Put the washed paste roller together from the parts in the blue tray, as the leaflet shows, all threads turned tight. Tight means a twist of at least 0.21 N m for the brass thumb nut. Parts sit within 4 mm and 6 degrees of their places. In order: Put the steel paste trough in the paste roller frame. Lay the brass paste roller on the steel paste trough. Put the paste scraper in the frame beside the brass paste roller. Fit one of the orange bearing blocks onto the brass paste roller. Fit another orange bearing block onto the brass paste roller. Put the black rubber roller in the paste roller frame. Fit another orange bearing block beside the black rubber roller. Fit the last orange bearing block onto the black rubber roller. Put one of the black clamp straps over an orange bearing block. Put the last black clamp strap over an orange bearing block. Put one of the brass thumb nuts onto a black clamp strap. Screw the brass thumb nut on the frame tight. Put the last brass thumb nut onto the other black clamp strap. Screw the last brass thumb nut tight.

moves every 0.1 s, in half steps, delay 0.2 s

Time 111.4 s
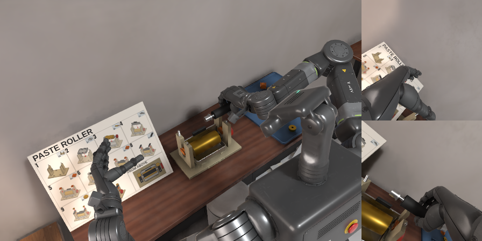C542 R517696476477589539452455576026t515523624i521564625m504565625r487566622l473561609e606657482 L442655398552493585585503448096t515512623i521394624m504394625r487393622l472396602e449737351

R433534466509500507500e407514478
R458546479506500504500
R483540489
R499526496
hold
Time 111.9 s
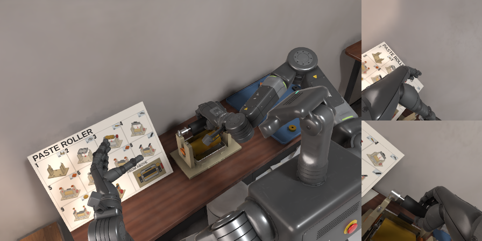C542 R496703467473584547456446572026t515523624i521564625m504565625r487566622l473561609e579659477 L442655398552493585585503448096t515512623i521394624m504394625r487393622l472396602e449737351

hold
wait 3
Ri500492498l499500500
R506496500
hold
hold
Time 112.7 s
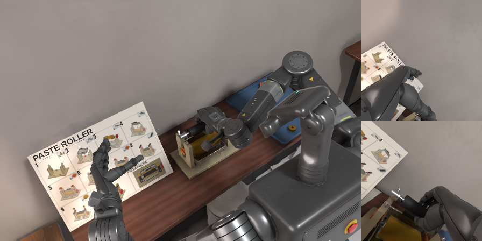C542 R496706466473584547456446572026t515523624i521564625m504565625r487566622l472561609e578660477 L442655398552493585585503448096t515512623i521394624m504394625r487393622l472396602e449737351

hold
R504496499502500499500
R504498499503502497500
R504500499506502494500
R502502499506502492500
R502504499506502494500
